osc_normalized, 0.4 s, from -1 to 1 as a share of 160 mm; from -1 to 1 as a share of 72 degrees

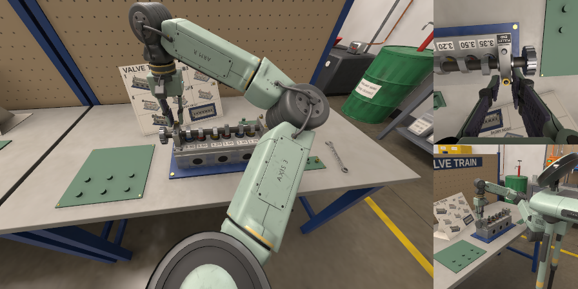R 655 78 178, 0 0 -100, 6 100 0, 21. Base. Head -7 45. Camera 237 -10 459, 70 -9 -70, -12 -99 0

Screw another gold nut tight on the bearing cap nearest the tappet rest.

[0.005, -0.008, -0.001, 0.000, 0.001, 0.444, 0.64, 0.000, 0.000, 0.000, 0.000, 0.000]
